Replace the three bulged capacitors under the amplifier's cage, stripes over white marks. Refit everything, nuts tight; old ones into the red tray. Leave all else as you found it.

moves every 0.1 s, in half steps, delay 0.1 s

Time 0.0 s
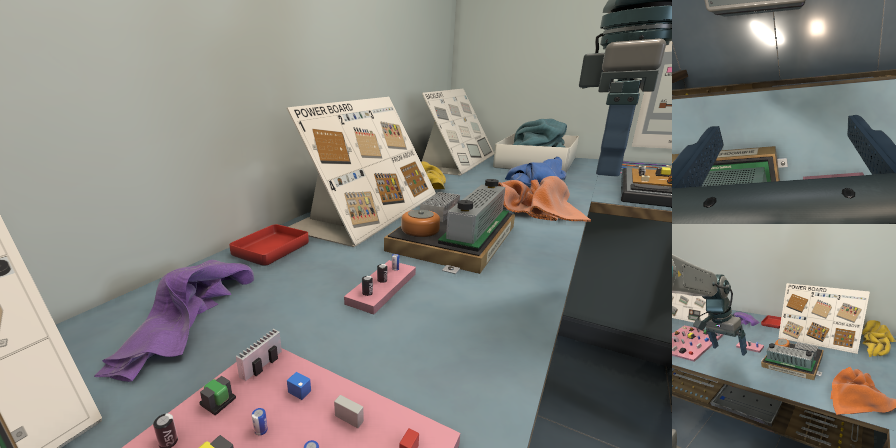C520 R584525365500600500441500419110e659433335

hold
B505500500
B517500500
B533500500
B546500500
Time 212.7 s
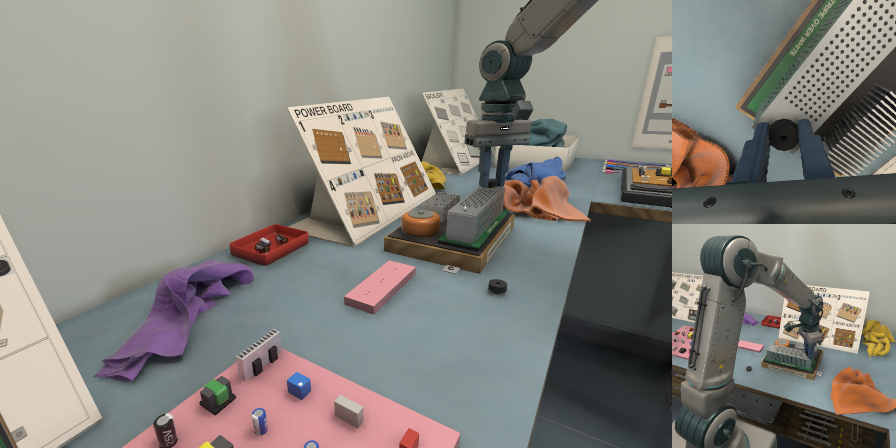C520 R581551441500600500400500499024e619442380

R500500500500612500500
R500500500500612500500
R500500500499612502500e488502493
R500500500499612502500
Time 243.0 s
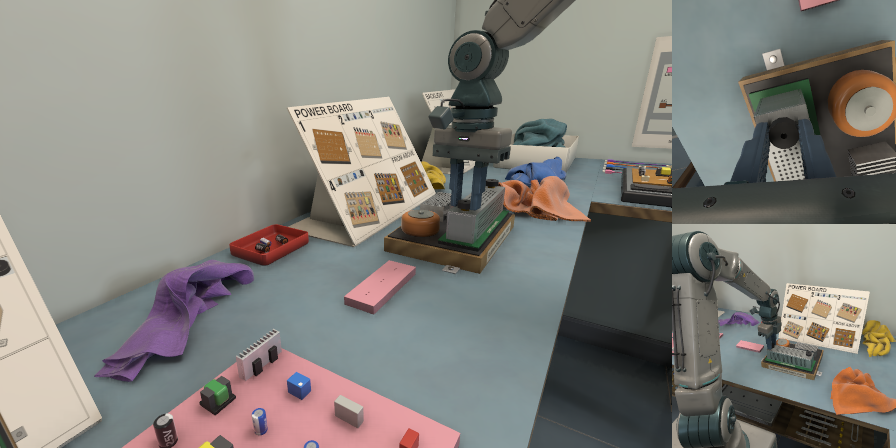C520 R556551407500600500438500579025e610440359

R501500498500616500500
R501500498500616500500
R501500498500618500500
R500500500499610502500e477508472
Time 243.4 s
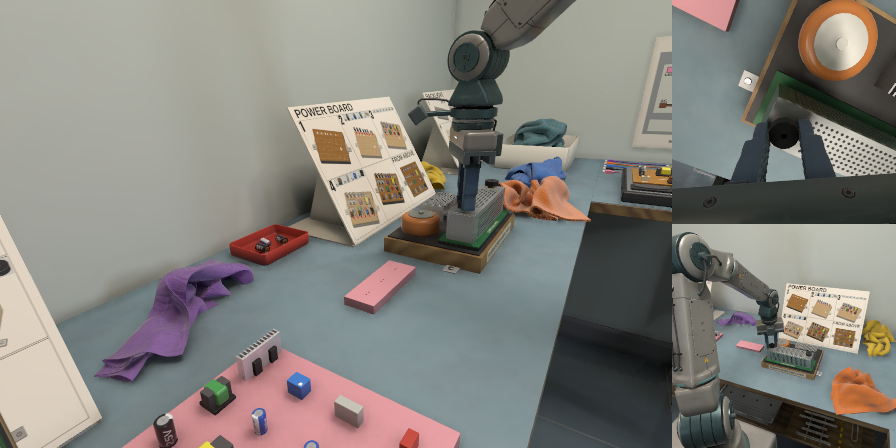C520 R556551407500600500520500598025e607441355

R500500500499570502500
R500500500500526500500
hold
hold
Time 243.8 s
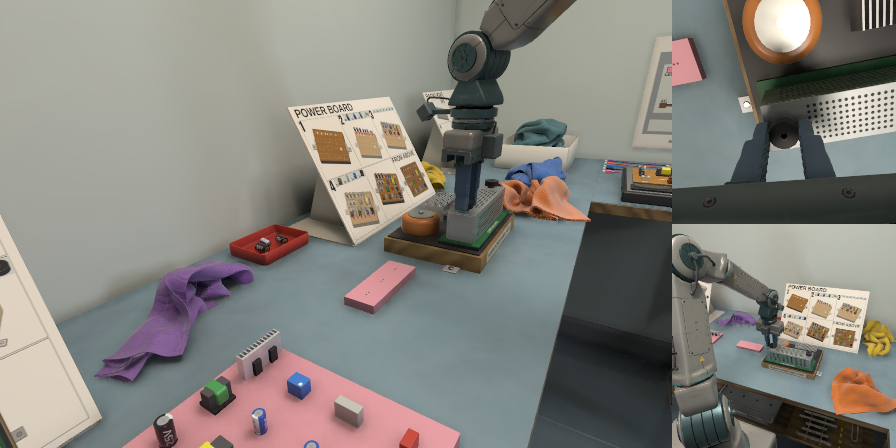C520 R556551406500600500567500574025e603442351

R500500500500500500514
R500500500500500500512
hold
hold
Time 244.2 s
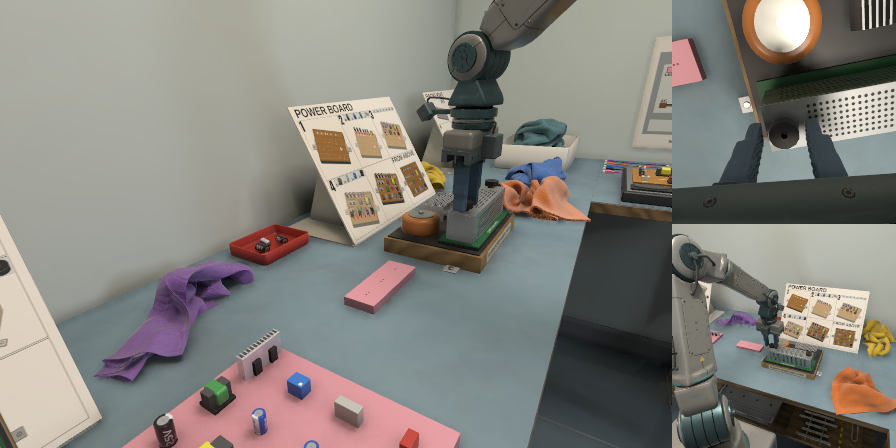C520 R556551406500600500567500574037e603442351

R502500501500492500500
R500500500500452500500
R500500500500408500500
R500500500500386500500
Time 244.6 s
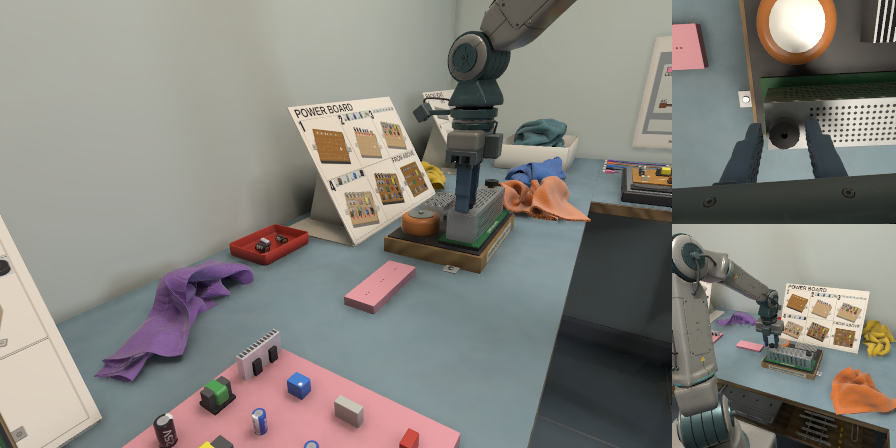C520 R556551406500600500547500588037e604442352

R502500501500382500500
R500498500500382500500
R500498500500382500500
R500500500500382500500
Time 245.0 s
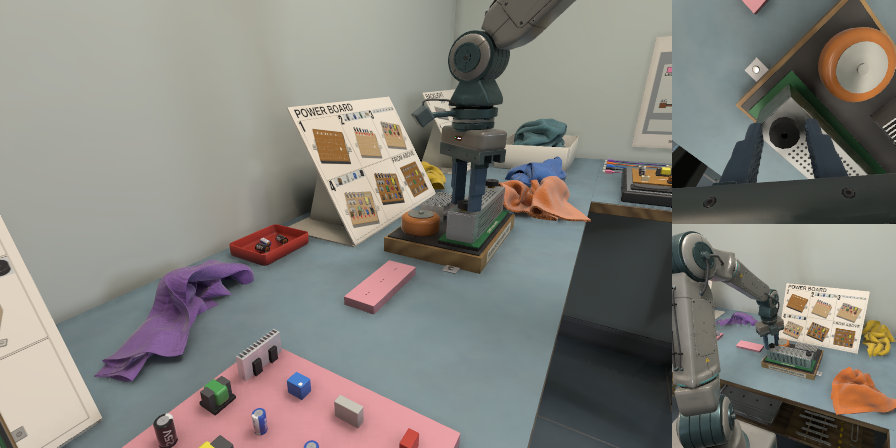C520 R556551406500600500463500593037e608441357

R500500500500384500500
R500500500500384500500
R500500500500382500500
R500500500500382500500
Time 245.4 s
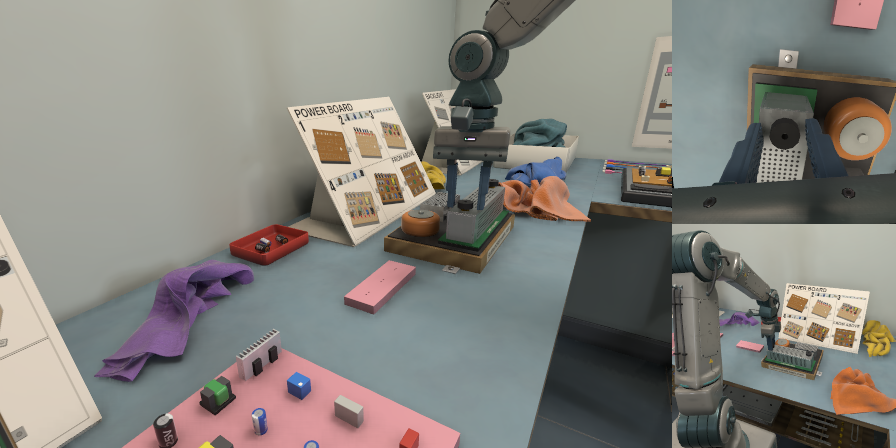C520 R556551406500600500405500532037e611440361

R500500500500382500500
R500500500500384500500
R500498500500384500500
R500498500500382500500
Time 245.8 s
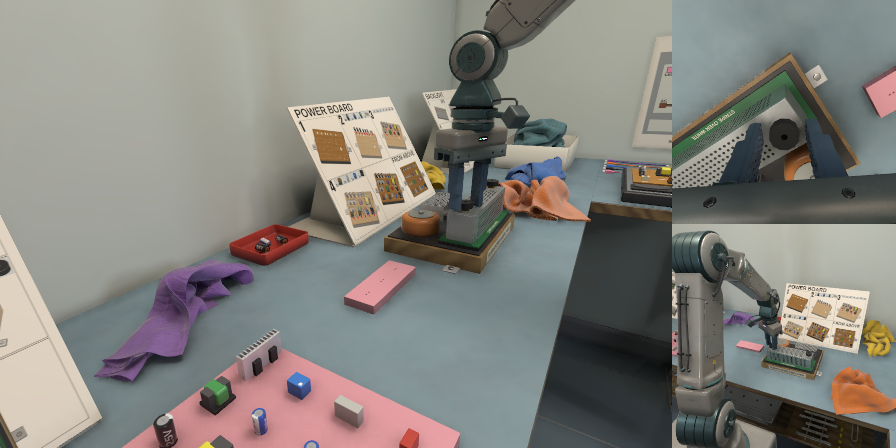C520 R556551406500600500414500448037e613440365

R500500500500382500500
R500500500500382500500
R500500500500382500500
R502500501502384501500
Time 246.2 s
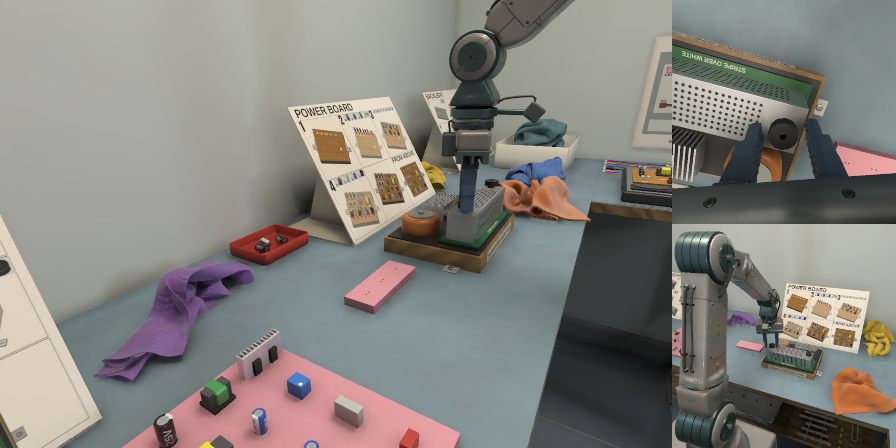C520 R556551406500600500485500401037e615439368

R500500500502384501500
R500500500500382500500
R500500500500382500500
R502500501500382500500
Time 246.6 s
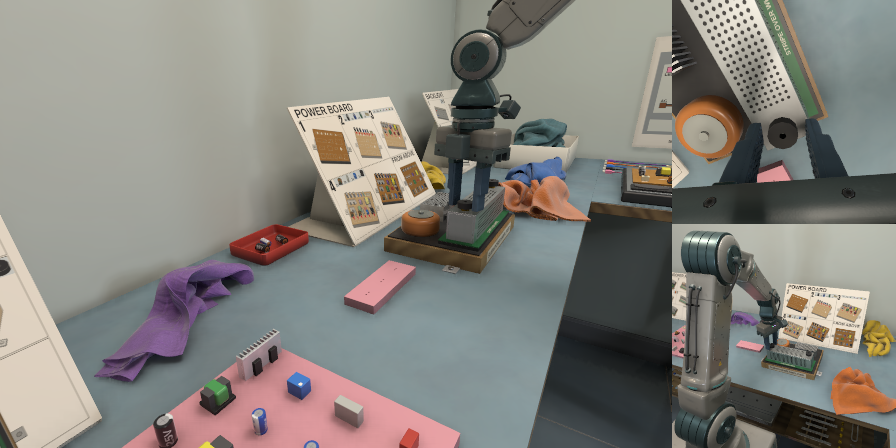C520 R556551406500600500566500425037e617439371

R500498500500382500500
R500500500502384501500
R500500500502384501500e506502509
R500500500500382500500
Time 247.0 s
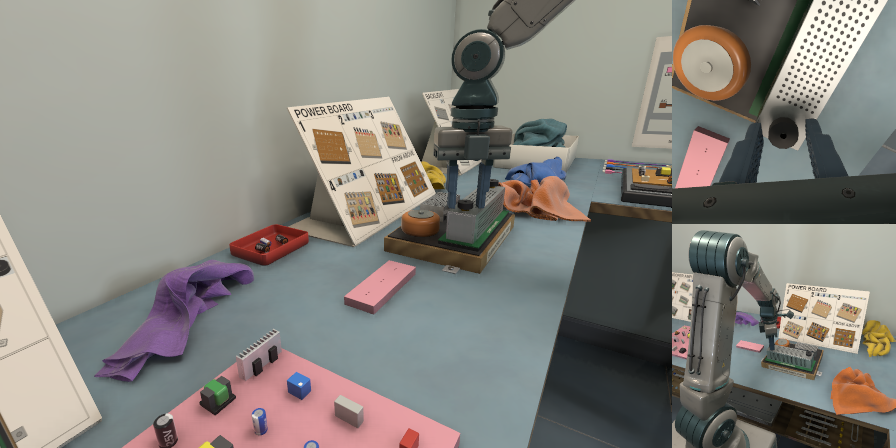C520 R556551406500600500600500501037e619440375

R500500500500382500500
R502500501500382500500
R500500500500390500500
R498500499500432500500
